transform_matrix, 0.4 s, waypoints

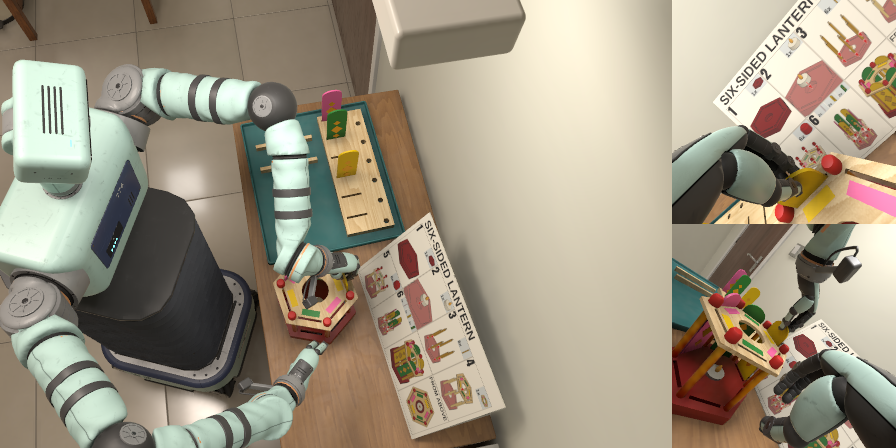R 516 -145 159, 9 32 -94, 39 86 32, 25, tips 13 21 104, 18 58 105, 3 59 105. L 545 39 189, 1 2 -100, -83 -55 -2, 0, tips 13 -33 105, 21 -45 105, 6 -46 105. Base. Camera 601 -368 1439, -7 38 -92, 97 23 2
right matrix: -0.916 0.392 0.088 0.516 0.399 0.861 0.316 -0.145 0.048 0.324 -0.945 0.159; gripper: 0.025; thumb: 0.013 0.021 0.104; index: 0.018 0.058 0.105; middle: 0.003 0.059 0.105
left matrix: 0.552 -0.834 0.006 0.545 -0.833 -0.552 0.020 0.039 -0.013 -0.016 -1.000 0.189; gripper: 0.000; thumb: 0.013 -0.033 0.105; index: 0.021 -0.045 0.105; middle: 0.006 -0.046 0.105
base: 0.000 0.000 0.000

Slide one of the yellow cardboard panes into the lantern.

right middle: 0.004 0.059 0.105
left matrix: 0.551 -0.834 -0.030 0.546 -0.833 -0.552 0.034 0.038 -0.044 0.006 -0.999 0.187; thumb: 0.014 -0.043 0.102; index: 0.019 -0.040 0.104; middle: 0.005 -0.041 0.103
